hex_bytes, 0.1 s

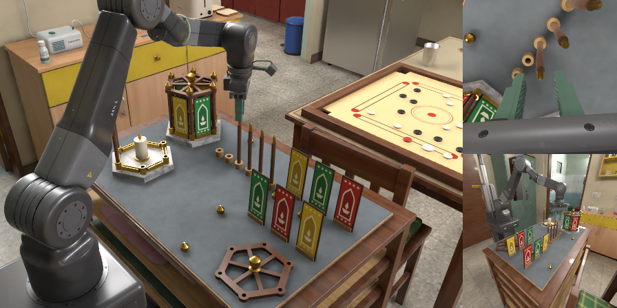R 26 628 1160, 0 100 0, -13 0 -99, 31. Base. Camera 830, 0 55 83, 100 0 0

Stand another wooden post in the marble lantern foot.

7FD8008B4800800800B84800800800
